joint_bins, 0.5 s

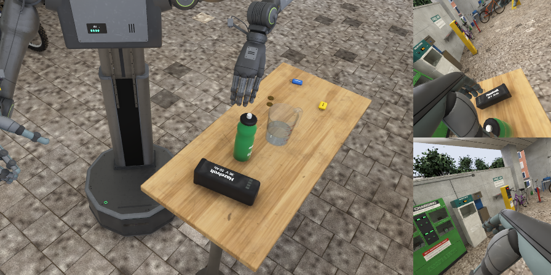R joints 32 24 116 39 -68 60, 721 -176 364, 35 78 -51, 93 -28 22, 114, tips 18 -13 147, 25 124 148, 5 125 149, -15 125 145, -33 123 122. L joints 1 102 135 86 -52 25, 444 425 330, -7 2 -100, -91 41 8, 99, tips 18 3 148, 25 -115 149, 5 -114 149, -15 -116 145, -33 -114 127. Torso joints 887. Camera 1357 141 1042, -69 14 -71, 14 99 6

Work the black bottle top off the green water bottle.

143 98 60 183 135 46 255 128 128 128 128 128 128 128 128 128 128 128 128 128 128 128 106 94 106 119 139 74 222 128 128 128 128 128 128 128 128 128 128 128 128 128 128 128 128
